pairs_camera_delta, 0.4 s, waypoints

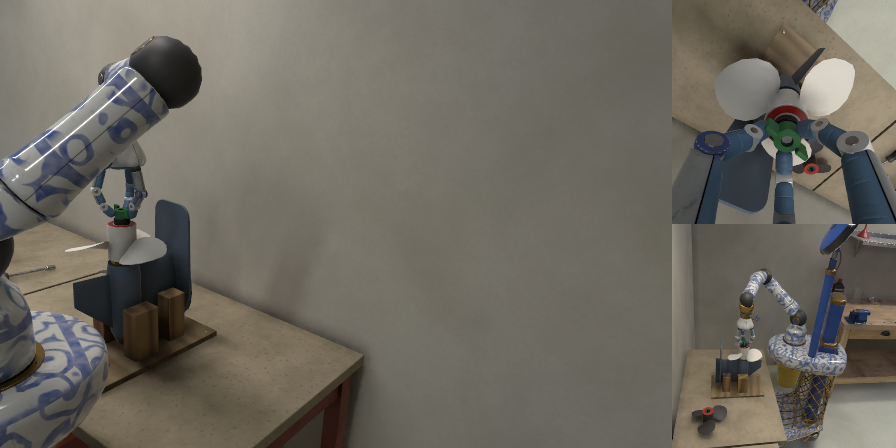R -438 -31 1023, -9 95 28, -89 -21 41, 27, tips 0 -23 148, 20 11 148, -17 10 147. Base. Camera 635, 9 -95 -29

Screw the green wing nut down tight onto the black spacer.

position x=-2 y=+0 z=-1 rotation rx=-2.8 ry=+31.1 rz=+9.4 grip=-17 thumb thumb_x=+0 thumb_y=+10 thumb_z=-2 index index_x=-3 index_y=-1 index_z=-1 middle middle_x=+7 middle_y=-5 middle_z=+0 | base forward=+0 left=+0 turn_left=+0.0
